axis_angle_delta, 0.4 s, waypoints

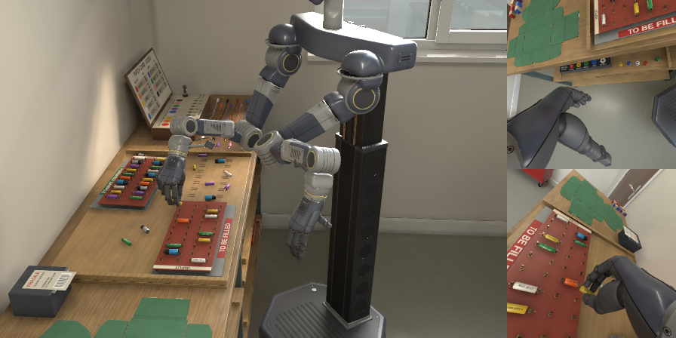R 568 -46 101, 0 -1 -100, 73 68 -1, 7, tips 15 36 125, 24 58 125, 7 57 124, -10 41 60, -22 41 54. L 342 380 134, -42 0 -91, -91 0 42, 96, tips 15 12 123, 21 -106 124, 4 -106 125, -13 -107 122, -28 -104 102. Base. Camera 1062 1412 965, -42 -79 -44, -88 47 -1

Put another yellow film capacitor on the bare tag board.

right position: 1.3 5.8 -1.5; rotation: 0.02 0.00 1.00 13.5; gripper: 0.0; thumb: 0.1 0.5 -0.2; index: -0.1 -0.1 0.0; middle: 0.0 -0.3 -0.1; ring: 0.0 0.0 0.0; little: 0.0 0.0 0.0
left position: 0.0 0.0 0.0; rotation: 0.29 -0.88 0.38 0.4
base: 0.1 0.1 0.0
